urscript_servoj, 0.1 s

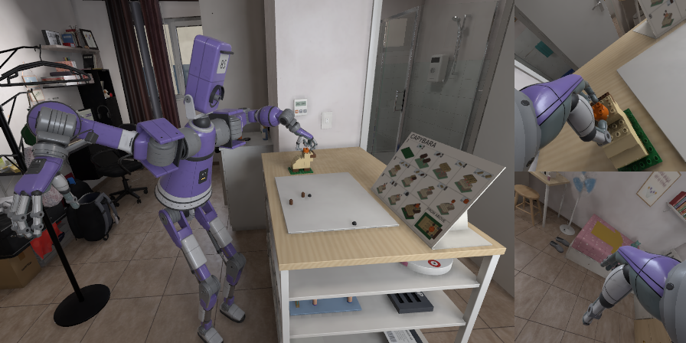R joints 87 142 -52 121 -88 68 -132, 209 -572 266, 0 0 -100, 54 -84 1, 96, tips 15 -12 123, 21 106 124, 4 106 125, -13 107 122. L joints 116 125 -88 127 64 -66 49, 289 536 112, 0 0 -100, -76 -65 0, 25, tips 16 -19 107, 16 -74 108, 6 -43 69, -10 -42 61. Torso joints 434. Base. Camera 894 -683 553, -57 73 -38, 80 60 -6
servoj([1.5236, 2.4852, -0.9129, 2.1048, -1.5384, 1.1865, -2.3008]) # right
rq_move(0) # right
set_thumb([0.015, -0.012, 0.123]) # right
set_index([0.021, 0.106, 0.124]) # right
set_middle([0.004, 0.106, 0.125]) # right
set_ring([-0.013, 0.107, 0.122]) # right
servoj([2.0213, 2.1730, -1.5391, 2.2246, 1.1222, -1.1439, 0.8509]) # left
rq_move(190) # left
set_thumb([0.016, -0.019, 0.107]) # left
set_index([0.016, -0.074, 0.108]) # left
set_middle([0.006, -0.043, 0.069]) # left
set_ring([-0.010, -0.042, 0.061]) # left
set_torso([0.434])
set_base([0.000, 0.000, 0.0000])

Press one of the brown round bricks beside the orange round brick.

servoj([2.0213, 2.1730, -1.5372, 2.2246, 1.1233, -1.1452, 0.8504]) # left
set_thumb([0.016, -0.019, 0.106]) # left
set_index([0.016, -0.075, 0.108]) # left
set_middle([0.006, -0.043, 0.073]) # left
set_ring([-0.010, -0.041, 0.066]) # left
